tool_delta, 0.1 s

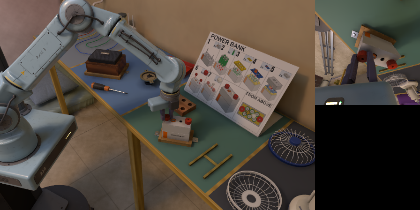R 44 621 705, 1 100 -1, 92 0 38, 21. Base. Camera 725, 0 63 78, 100 0 0

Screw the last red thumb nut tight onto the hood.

R494498502500500560494 B500500500
